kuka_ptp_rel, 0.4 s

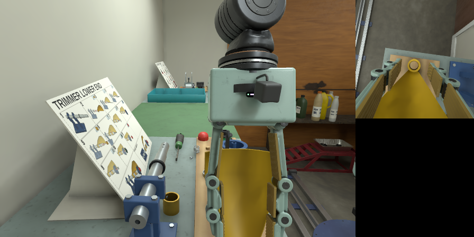R joints -35 50 86 26 36 -75, 756 612 86, 0 31 -95, 100 0 0, 67. Torso joints 147. Base. Camera 833 904 347, 9 -96 -28, -100 -9 -1

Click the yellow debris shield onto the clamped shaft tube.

PTP_REL {A1 -0.77, A2 2.70, A3 -0.55, A4 1.50, A5 -2.42, A6 -1.53}
GRIP(51.1)
